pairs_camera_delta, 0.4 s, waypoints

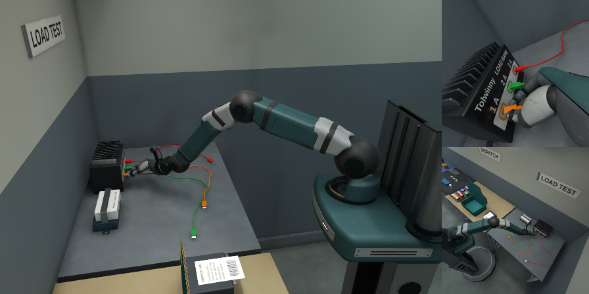R -360 104 1294, -91 41 -4, -14 -22 97, 0, tips 10 37 124, 16 57 126, 7 45 63. Base. Camera 705, 0 -90 -43

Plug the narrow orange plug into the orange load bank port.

position x=-4 y=+5 z=+0 rotation rx=+0.0 ry=-0.4 rz=-0.1 thumb thumb_x=+8 thumb_y=+27 thumb_z=-12 index index_x=+6 index_y=-30 index_z=-15 | base forward=+0 left=+0 turn_left=+0.0
